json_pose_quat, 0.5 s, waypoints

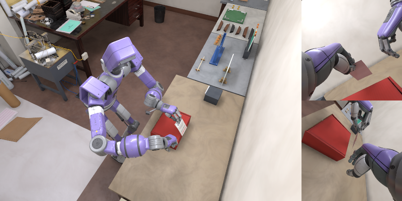R 577 -208 159, 28 -1 -96, 21 98 5, 24, tips 15 27 124, 24 66 125, 6 66 126, -10 40 66. L 552 -41 210, 70 -2 -71, -71 2 -70, 0, tips 15 -40 123, 23 -50 125, 7 -51 124, -10 -43 56. Base. Camera 710 -754 1269, -28 57 -77, 89 45 1
{"right": {"position": [0.577, -0.208, 0.159], "rotation": [0.139, 0.106, 0.985, 0.012], "gripper": 0.024, "thumb": [0.015, 0.027, 0.124], "index": [0.024, 0.066, 0.125], "middle": [0.006, 0.066, 0.126], "ring": [-0.010, 0.040, 0.066]}, "left": {"position": [0.552, -0.041, 0.210], "rotation": [0.264, -0.644, 0.663, -0.275], "gripper": 0.000, "thumb": [0.015, -0.040, 0.123], "index": [0.023, -0.050, 0.125], "middle": [0.007, -0.051, 0.124], "ring": [-0.010, -0.043, 0.056]}, "base": [0.000, 0.000, 0.000]}

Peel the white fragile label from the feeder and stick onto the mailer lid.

{"right": {"position": [0.575, -0.205, 0.161], "rotation": [0.140, 0.103, 0.985, 0.010], "thumb": [0.015, 0.027, 0.125], "middle": [0.006, 0.066, 0.125]}, "left": {"position": [0.550, -0.039, 0.212], "rotation": [0.264, -0.644, 0.663, -0.276], "thumb": [0.016, -0.051, 0.119], "index": [0.021, -0.042, 0.122], "middle": [0.006, -0.045, 0.121]}, "base": [-0.036, 0.036, 0.009]}
